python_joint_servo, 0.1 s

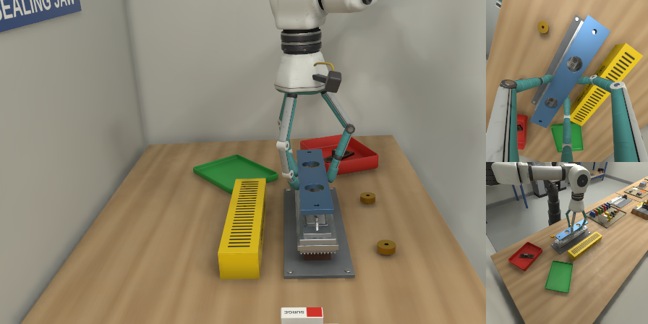R joints 84 51 -90 118 83 -87 64, 522 -200 95, 0 0 -100, 100 5 0, 53, tips 0 -39 199, 25 15 198, -26 15 199. Torso joints 412. Base. Camera 508 583 429, 13 -92 -36, -99 -12 -7
arm.servo_j([1.467, 0.897, -1.578, 2.056, 1.457, -1.520, 1.118])
arm.gripper.move(0.053)
arm.move_thumb(0.000, -0.039, 0.199)
arm.move_index(0.025, 0.015, 0.198)
arm.move_middle(-0.026, 0.015, 0.199)
torso.move(0.412)
base.move(0.000, 0.000, 0.000)

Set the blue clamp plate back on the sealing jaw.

arm.servo_j([1.464, 0.898, -1.579, 2.057, 1.452, -1.517, 1.118])
arm.gripper.move(0.038)
arm.move_thumb(0.000, -0.024, 0.196)
arm.move_index(0.024, 0.005, 0.197)
arm.move_middle(-0.025, 0.006, 0.198)
